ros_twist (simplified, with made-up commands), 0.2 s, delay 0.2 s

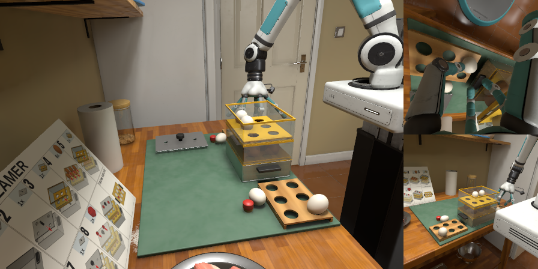R 401 -182 108, 9 25 -96, 49 83 26, 49, tips 0 -32 146, 113 -37 129, 19 26 146, -19 26 146, -113 -37 129. Base. Camera 751 756 459, -14 -91 -38, -99 16 -4

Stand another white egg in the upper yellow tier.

twist: {linear: {x: 0.001, y: -0.001, z: -0.003}, angular: {x: 0.00, y: 0.00, z: 0.00}}
gripper: {position: 0.049}
thumb: {thumb_x: 0.000, thumb_y: 0.000, thumb_z: 0.000}
index: {index_x: 0.000, index_y: 0.000, index_z: 0.000}
middle: {middle_x: 0.000, middle_y: 0.000, middle_z: 0.000}
ring: {ring_x: 0.000, ring_y: 0.000, ring_z: 0.000}
little: {little_x: 0.000, little_y: 0.000, little_z: 0.000}
cmd_vel: {linear: {x: 0.000, y: 0.000}, angular: {z: 0.00}}
